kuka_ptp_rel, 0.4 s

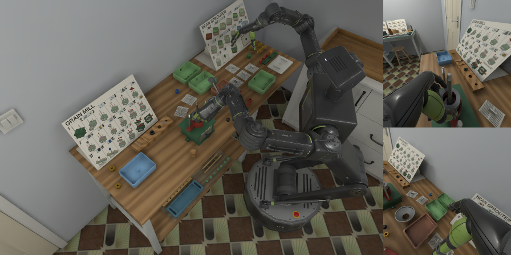R joints 125 73 -86 111 -87 87 -126, 435 -313 316, 4 25 -97, 98 -18 0, 96, tips 15 -12 123, 21 106 124, 4 106 125, -13 107 122, -28 104 102. L joints 106 15 -106 89 60 -88 150, 606 55 151, 46 -25 -85, -46 -89 1, 35, tips 15 -11 124, 15 -78 125, 6 -45 63, -10 -43 56, -22 -42 51. Torso joints 339. Base. Camera 436 937 1287, 13 -57 -81, -98 -21 -1

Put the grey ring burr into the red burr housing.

L: PTP_REL {A1 -0.71, A2 -0.33, A3 -1.34, A4 -0.02, A5 -0.59, A6 1.07, A7 1.20}
L: GRIP(19.9)
